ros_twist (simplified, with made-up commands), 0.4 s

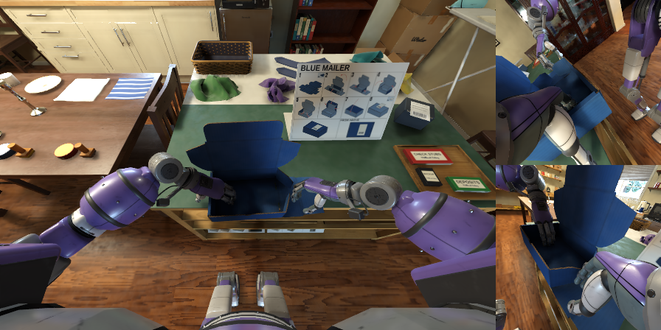R 288 -175 47, -22 30 -93, 81 59 0, 33, tips 15 23 125, 21 71 125, 4 71 125, -12 72 122. L 310 115 19, 2 5 -100, 2 100 5, 96, tips 15 13 123, 21 -106 124, 4 -109 125, -12 -107 121. Base. Head 0 57. Camera 101 0 577, 54 0 -84, 0 -100 0

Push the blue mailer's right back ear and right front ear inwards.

right_twist: {linear: {x: 0.034, y: -0.016, z: -0.047}, angular: {x: 0.00, y: 0.00, z: 0.00}}
right_gripper: {position: 0.034}
right_thumb: {thumb_x: 0.000, thumb_y: 0.000, thumb_z: 0.000}
right_index: {index_x: 0.000, index_y: 0.000, index_z: 0.000}
right_middle: {middle_x: 0.000, middle_y: 0.000, middle_z: 0.000}
right_ring: {ring_x: 0.000, ring_y: 0.000, ring_z: 0.000}
left_twist: {linear: {x: 0.001, y: 0.000, z: 0.006}, angular: {x: 0.00, y: 0.00, z: 0.00}}
left_gripper: {position: 0.096}
left_thumb: {thumb_x: 0.000, thumb_y: 0.000, thumb_z: 0.000}
left_index: {index_x: 0.000, index_y: 0.000, index_z: 0.000}
left_middle: {middle_x: 0.000, middle_y: 0.003, middle_z: 0.001}
left_ring: {ring_x: 0.000, ring_y: 0.000, ring_z: 0.000}
cmd_vel: {linear: {x: 0.000, y: 0.000}, angular: {z: 0.000}}
head: {pan: 0.00, tilt: 0.00}
